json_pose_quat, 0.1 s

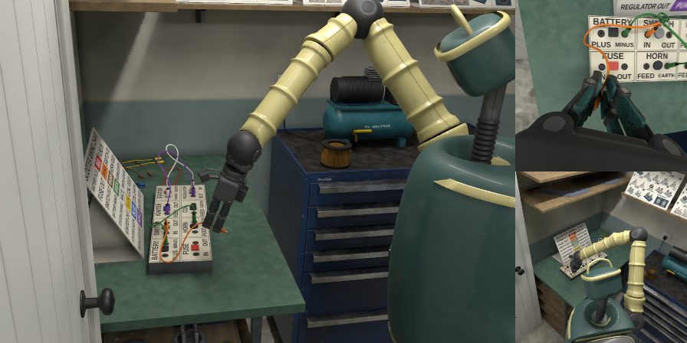R 660 56 145, 32 10 -94, 29 -96 -1, 11. Base. Camera 31 1132 813, 39 -84 -38, -90 -44 4
{"arm": {"position": [0.660, 0.056, 0.145], "rotation": [0.027, -0.975, -0.142, -0.167], "gripper": 0.011}, "base": [0.000, 0.000, 0.000]}

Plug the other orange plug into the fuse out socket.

{"arm": {"position": [0.703, 0.045, 0.145], "rotation": [0.039, -0.958, -0.137, -0.248], "gripper": 0.008}}
